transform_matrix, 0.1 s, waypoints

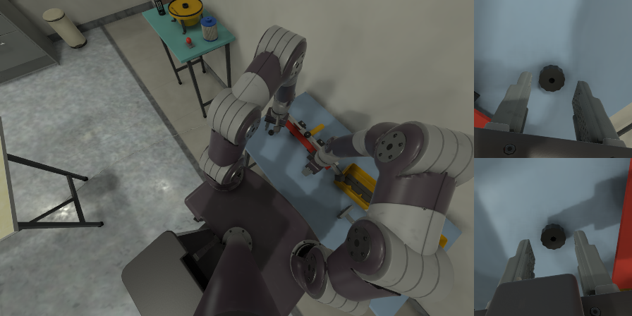R 375 -20 46, -1 0 -100, 100 -6 -1, 46. L 414 240 44, 0 0 -100, -42 91 0, 46. Base. Camera -18 43 733, 26 27 -93, 73 -69 0
right matrix: 0.055 0.998 -0.008 0.375 0.998 -0.055 -0.004 -0.020 -0.005 -0.008 -1.000 0.046; gripper: 0.046
left matrix: -0.907 -0.421 -0.002 0.414 -0.421 0.907 -0.002 0.240 0.003 -0.001 -1.000 0.044; gripper: 0.046
base: 0.000 0.000 0.000

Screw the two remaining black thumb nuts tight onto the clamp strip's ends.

right matrix: 0.056 0.998 -0.008 0.375 0.998 -0.056 -0.005 -0.020 -0.005 -0.008 -1.000 0.045
left matrix: -0.907 -0.422 0.000 0.413 -0.422 0.907 -0.002 0.240 0.001 -0.002 -1.000 0.044
